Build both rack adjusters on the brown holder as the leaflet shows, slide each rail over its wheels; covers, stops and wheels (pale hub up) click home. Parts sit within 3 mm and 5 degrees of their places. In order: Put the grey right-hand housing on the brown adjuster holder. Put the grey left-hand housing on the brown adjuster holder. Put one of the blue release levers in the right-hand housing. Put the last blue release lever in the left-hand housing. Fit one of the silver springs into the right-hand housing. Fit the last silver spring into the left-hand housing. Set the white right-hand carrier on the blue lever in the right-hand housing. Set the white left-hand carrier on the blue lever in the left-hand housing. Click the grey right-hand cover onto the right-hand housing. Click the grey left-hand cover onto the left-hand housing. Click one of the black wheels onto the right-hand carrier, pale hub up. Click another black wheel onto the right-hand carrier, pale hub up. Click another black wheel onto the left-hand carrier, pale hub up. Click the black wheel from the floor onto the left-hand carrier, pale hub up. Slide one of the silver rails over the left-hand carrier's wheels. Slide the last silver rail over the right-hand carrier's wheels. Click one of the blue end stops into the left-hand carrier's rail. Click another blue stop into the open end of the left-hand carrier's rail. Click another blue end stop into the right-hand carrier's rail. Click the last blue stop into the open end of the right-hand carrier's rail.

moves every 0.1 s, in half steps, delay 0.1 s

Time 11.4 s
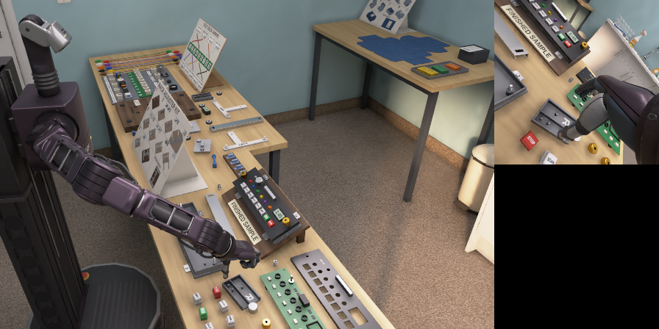C533 R494711449500600500582500557072t513497604i520582606m505582605r492534556l482533550e419634439

Re496506499
R499496502e496508499
Re494508500
Re494510500
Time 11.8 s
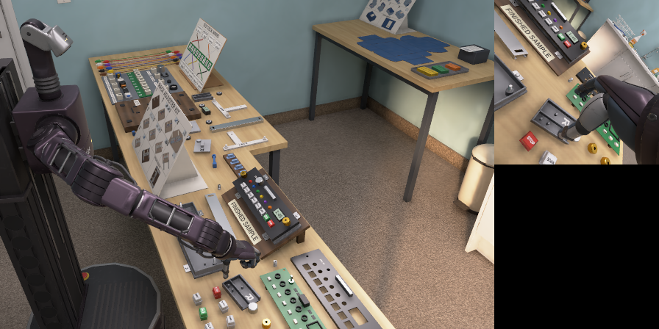C533 R494711449500600500582500557072t513497604i520582606m505582605r492534556l482533550e419635438

Re493514498
Re491514498
Re492516500
Re492518500
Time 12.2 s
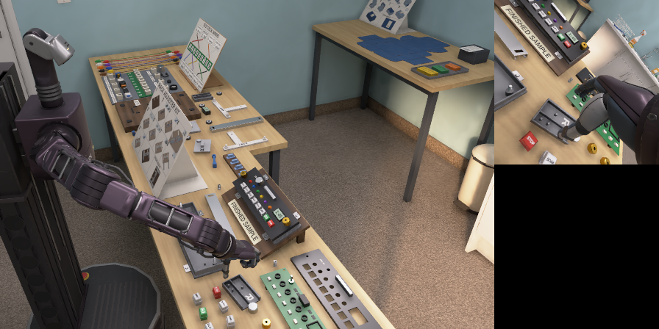C533 R494711449500600500582500557072t513497604i520582606m505582605r492534556l482533550e417637438

Re492518500
Re492518500
Re492518502
Re492520502
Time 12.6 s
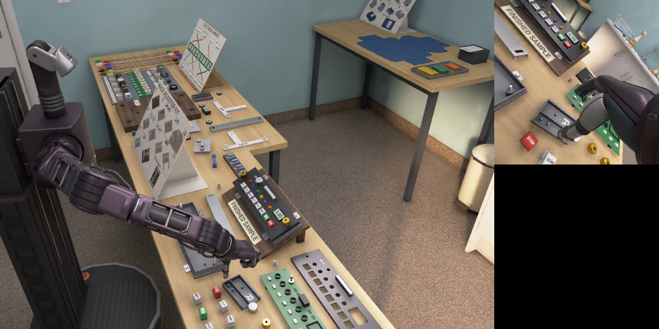C533 R494711449500600500582500557072t513497604i520582606m505582605r492534556l482533550e415641438

Re492522502
R498500501e492522502
Re493522504
Re495520504
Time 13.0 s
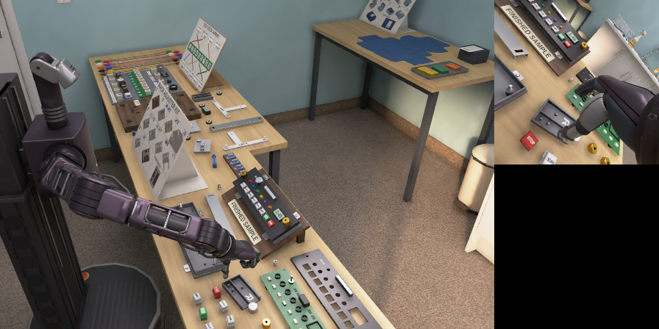C533 R494711449500600500582500557072t513497604i520582606m505582605r492534556l482533550e414645439

Re496516501
Re498510501
R499500502
hold
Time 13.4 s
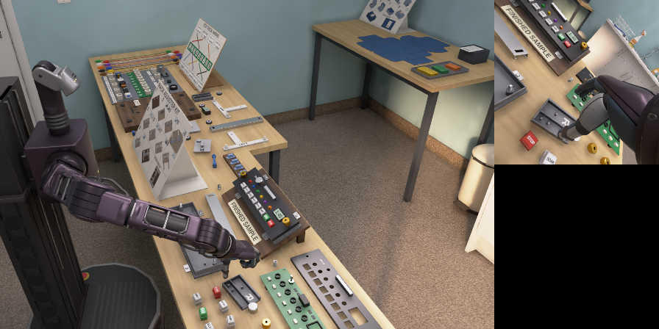C533 R494711449500600500582500557072t513497604i520582606m505582605r492534556l482533550e413648439

hold
R499512498
R503526495498500499500e501528489
R504544493e502544485
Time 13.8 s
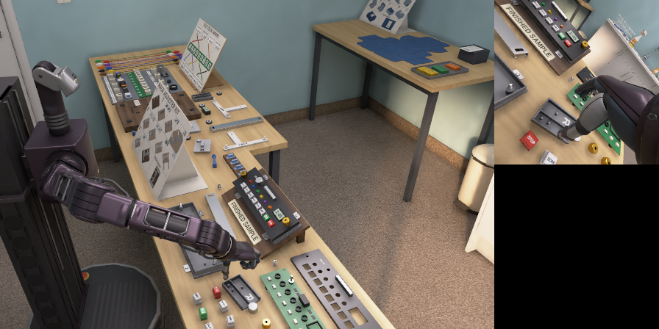C533 R494714448500600500582500557072t513497604i520582606m505582605r492534556l482533550e414650439

R502552491e506550484
R500554494e503546487
R499550498
R498542501
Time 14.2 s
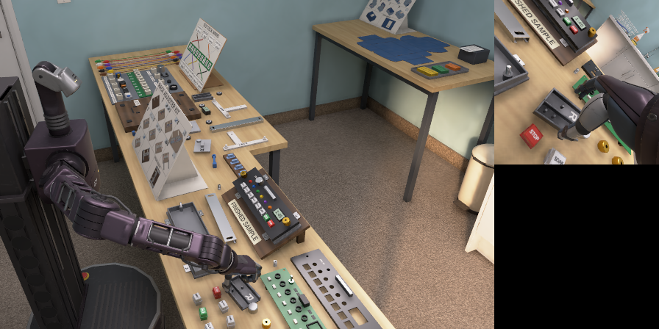C533 R495725447500600499582501557072t513497604i520582606m505582605r492534556l482533550e415659436

R499532502
R499520502
R499510502
R498504501
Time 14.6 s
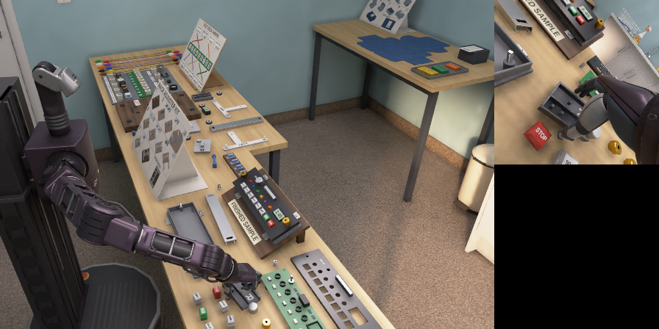C533 R495730447500600499582500557072t513497604i520582606m505582605r492534556l482533550e416661436

hold
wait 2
Rt500506500i500496500m500495500
hold
Rt500506500i500496500m500495500
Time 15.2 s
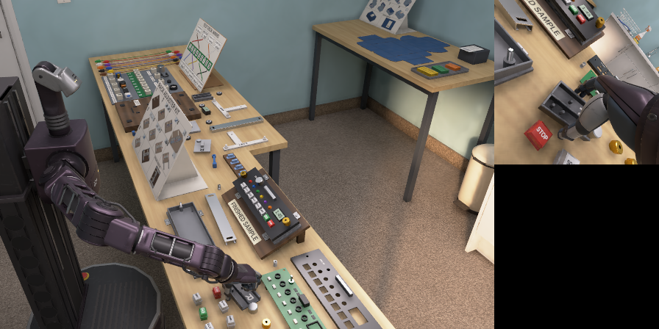C533 R495730447500600499582500557069t513499604i520580606m505581605r492534556l482533550e416662436

Rt500506500i500496500m500495500
Rt500506500i500496500m500495500
Rt500501500i500496500m500499500
Rt500505500i500499500m500498500
Rt500516499i500495500m500493499r500500498l500500498
Rt501527497i499490500m500488498
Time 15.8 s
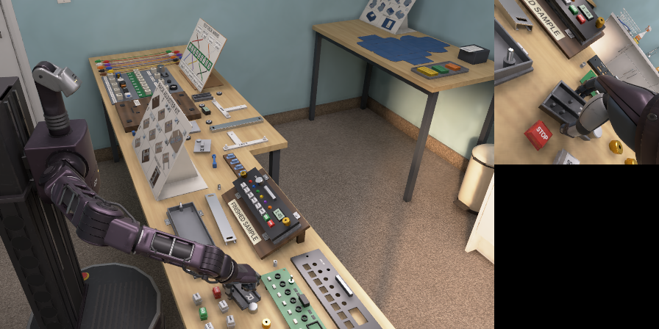C533 R495730447500600499582500557058t513505604i520575606m505575605r492534556l482533550e416662436

Rt502529496i499487500m500486498r500500497l501500498
Rt502528495i499485499m500484497l501501498
Rr500500498
Rr500500498l500500498
Rr500500498l500500498
hold
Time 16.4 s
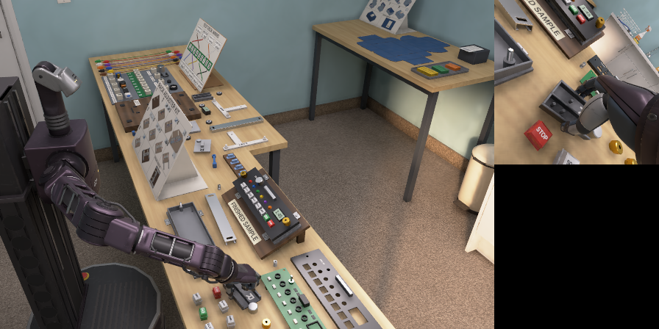C533 R495730447500600499582500557054t513507605i520574605m505574605r492534551l482534546e416661436

Rt502529495r500500498l500500498
hold
Rr500501498l501498501
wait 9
R499488502
R499476502
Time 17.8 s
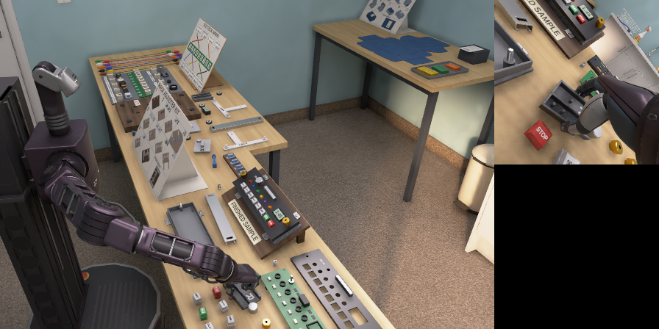C533 R495730447500600499582500557054t513507605i520574605m505574605r492535549l483532545e416661436

R499460502
R499450502
R497464503
R496486501
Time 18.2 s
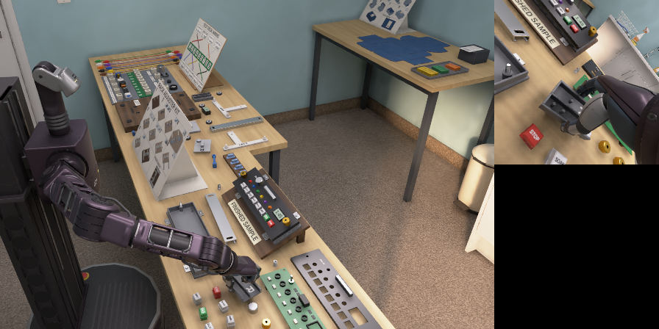C533 R495722447500600499582500557054t513507605i520574605m505574605r492535549l483532545e414657436

R498498501
hold
R499496502
R499492502
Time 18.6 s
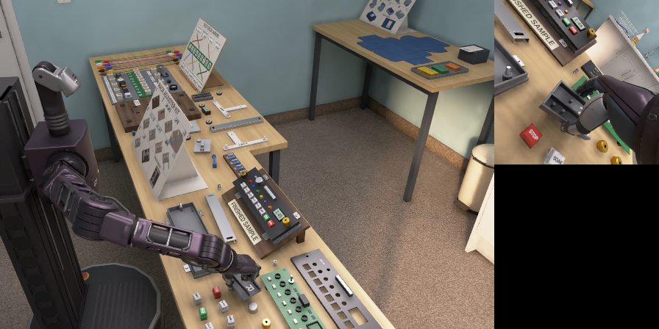C533 R495721447500600499582500557054t513507605i520574605m505574605r492535549l483532545e414657436

R499484502e501484502
R498472501e502472501
R499462502e500464500
R499456502e499460498
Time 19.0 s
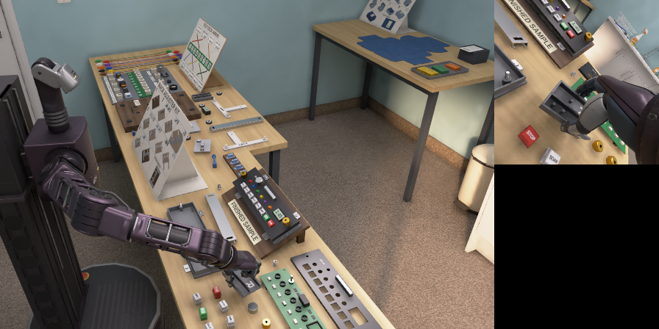C533 R495716447500600499582500557054t513507605i520574605m505574605r492535549l483532545e414652436

R498448501e498454499
R498444501e498452499
R499446502e498452501
R499452502e500456500
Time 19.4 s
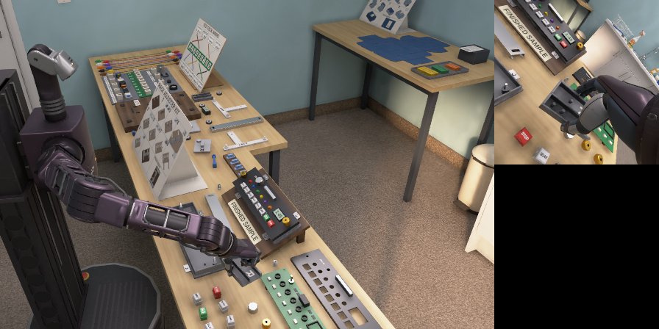C533 R495705447500600499582500557054t513507605i520574605m505574605r492535549l483532545e414642436

R499454502e500456500
R498454501e500456500
R497454503e500458500
R497460503e500462500
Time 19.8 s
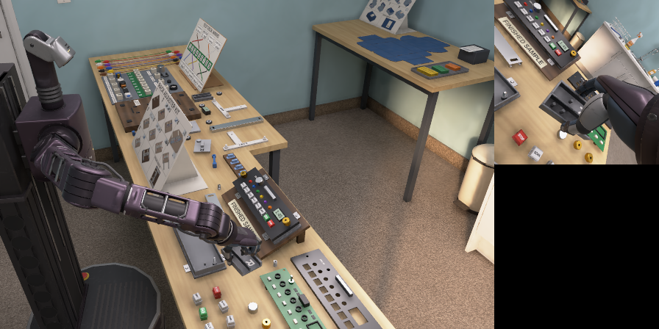C533 R495697447500600499582500557054t513507605i520574605m505574605r492535549l483532545e414635436

R499462502e500464500
R498458501e500462500
R498460501e499464498
R499460502e499462498
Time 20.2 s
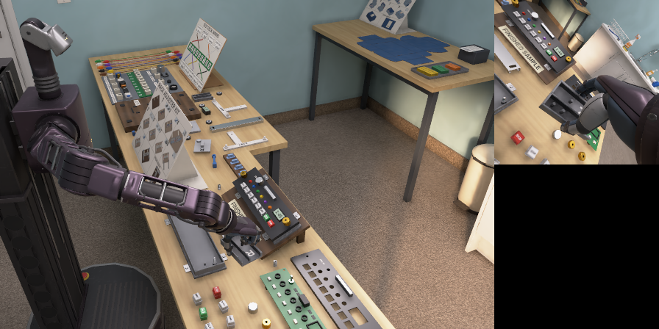C533 R495689447500600499582500557054t513507605i520574605m505574605r492535549l483532545e414626436

R499454502e500458500
R499456502e500460500
R497458503e500462500
R498462501e500464500
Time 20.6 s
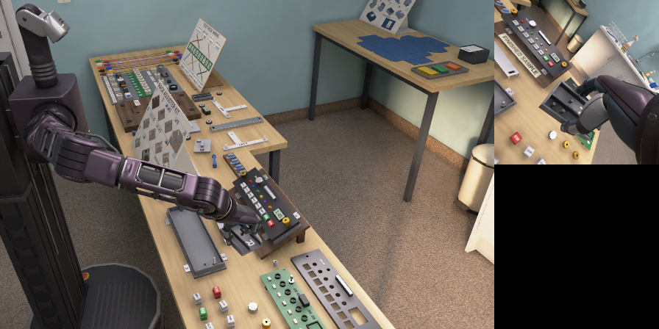C533 R495680447500600499582500557054t513507605i520574605m505574605r492535549l483532545e414618436

R499462502e500464500
R499460502e499462498
R499456502e499460498
R498460501e502460499
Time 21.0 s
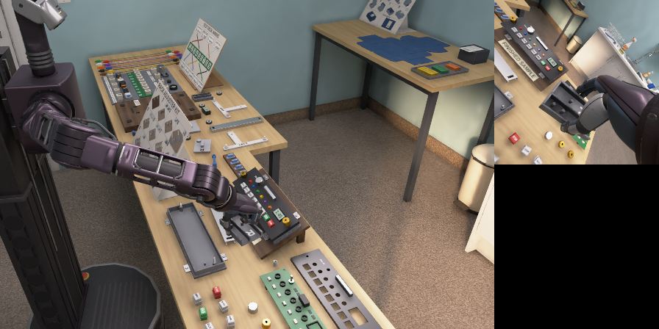C533 R495672447500600499582500557054t513507605i520574605m505574605r492535549l483532545e414610436

R496468501e502464499
R497480503e502478499
hold
hold
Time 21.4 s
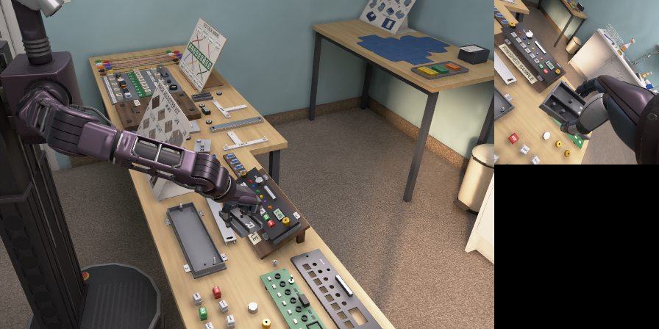C533 R495667447500600499582500557054t513507605i520574605m505574605r492535549l483532545e414602436

hold
hold
hold
R498494501
R495492497500502500500
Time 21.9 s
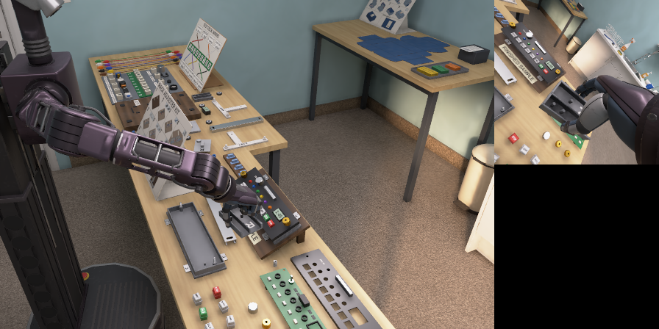C533 R495667447500600499582500557054t513507605i520574605m505574605r492535549l483532545e414602436

R491490490
R487486485500502500500
R486480479500504500500
R483478476500504500500e483488492
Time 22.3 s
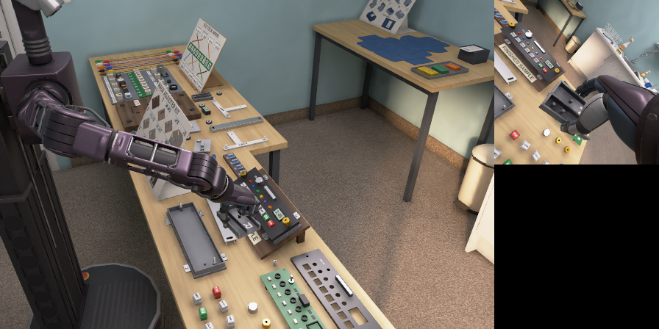C533 R493664443500600499583500556054t513507605i520574605m505574605r492535549l483532545e411602435

R477476471500504500500e478486489
R472476468500504500500e473488487
R469476465500506500500e469492484
R468478465500506500500e467492484
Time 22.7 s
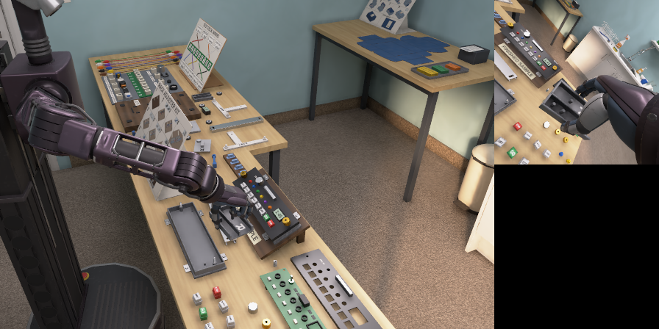C533 R488660436500600500585500553054t513507605i520574605m505574605r492535549l483532545e406599432

R464480467500506500500e464494483
R462484469498506501500e462496484
R459488472e458498483
R458492476501504502500e460498484
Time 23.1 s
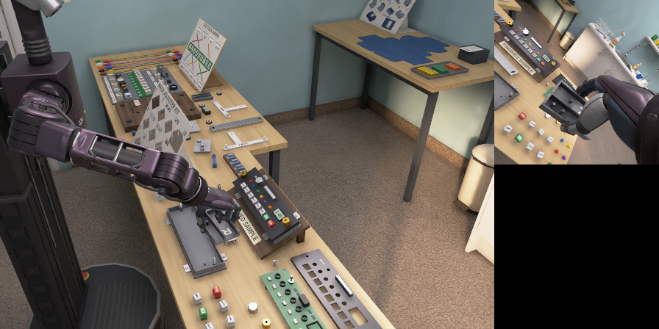C533 R480656429501600499587500549054t513507605i520574605m505574605r492535549l483532545e397598428

R457498481501504502500
R457506487
R458510497
R459516509500498500500e460516484
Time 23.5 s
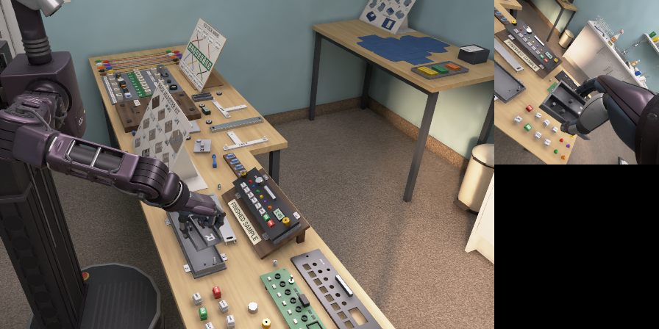C533 R472658426500600500588500548054t513507605i520574605m505574605r492535549l483532545e389598425

R465522522500494500500e464528483
R472524535501490502500e468546482
R481522543499488502500e477554484
R489518549500488500500e488554487
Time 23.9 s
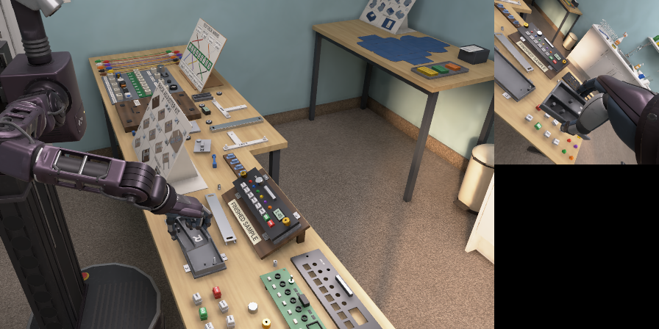C533 R466662432500600500585500553054t513507605i520574605m505574605r492535549l483532545e382606422

R494514552500486500500e495552491
R499510554500484500500e505548495
R501506556501482502500e512544497
R502502560501482502500e516536500
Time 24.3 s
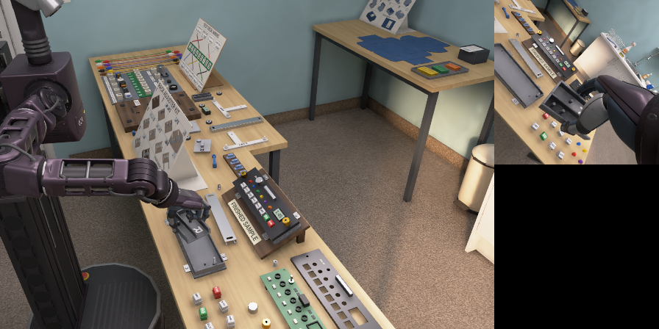C533 R465665441501600500580500561054t513507605i520574605m505574605r492535549l483532545e382614420

R503500562500480500500e523530502
R504496565500478500500e524526506
R506490567500478500500e529522506
R506488567500476500500
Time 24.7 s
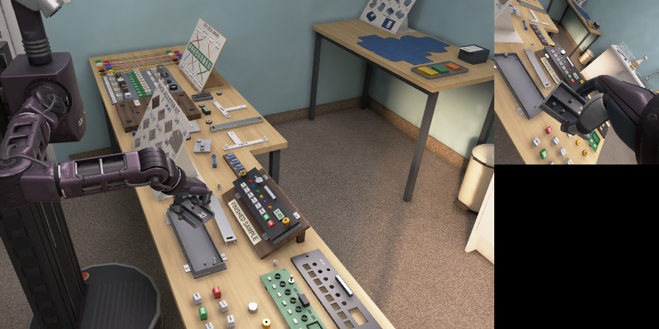C533 R466665454500600500570500572054t513507605i520574605m505574605r492535549l483532545e386620421

R504486565500474500500
R501482564502474499500
R501476562502476499500e536510511
R500474560500474500500e536488511
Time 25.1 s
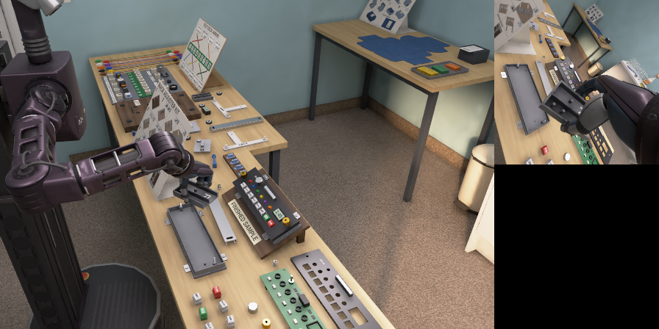C533 R467661467500600500555500583054t513507605i520574605m505574605r492535549l483532545e394626423

R499470556500474500500
R497472549500478500500
R493472543500478500500
R494470537500480500500
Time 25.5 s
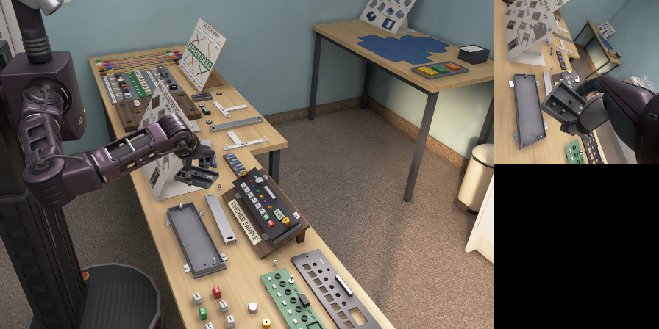C533 R466655479500600500538500592054t513507605i520574605m505574605r492535549l483532545e403625427

R493470533500482500500
R493474527500484500500
R493474521500486500500
R492476517500488500500
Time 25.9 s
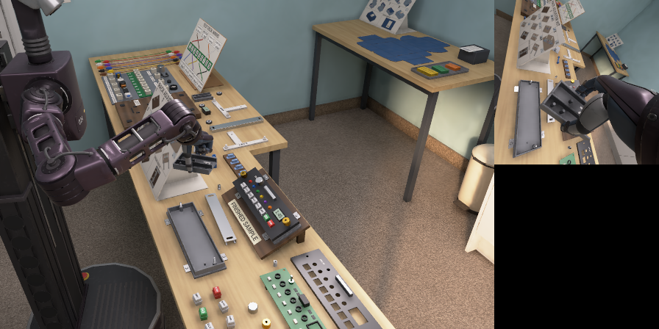C533 R465650485500600500527500596054t513507605i520574605m505574605r492535549l483532545e407625429

R493480512500490500500
R493484510500492500500
R494486508501494502500
R495488505
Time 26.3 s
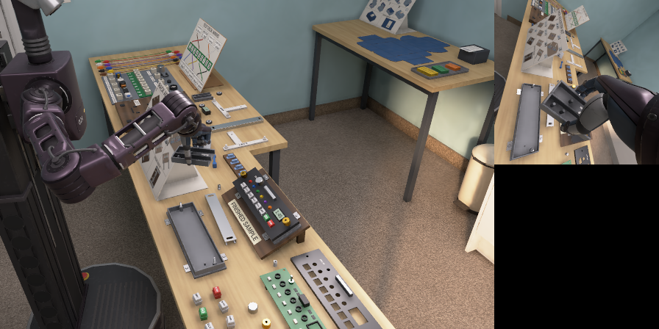C533 R464646486500600500521500598054t513507605i520574605m505574605r492535549l483532545e409625430

R497492503500498500500
R499496502
hold
R499498502
hold
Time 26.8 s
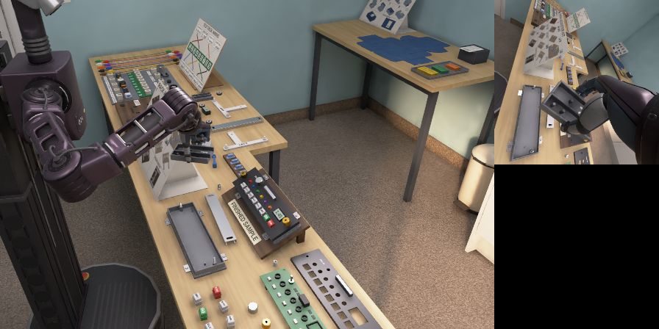C533 R464645487500600500520500598054t513507605i520574605m505574605r492535549l483532545e410624431

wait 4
Re495490495 B500501500
B500505500
B500510500
B499515500
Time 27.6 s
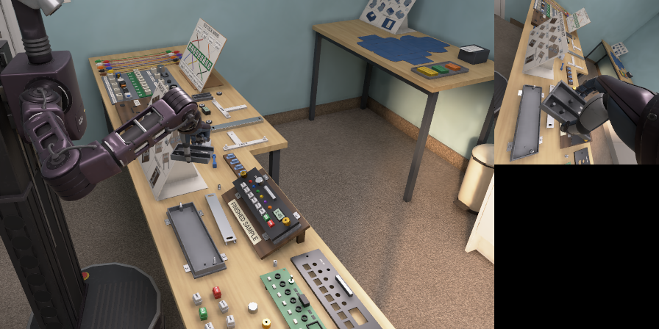C533 R464645487500600500520500598054t513507605i520574605m505574605r492535549l483532545e409623431

B499521500
B500527500
B500532500
B499537500
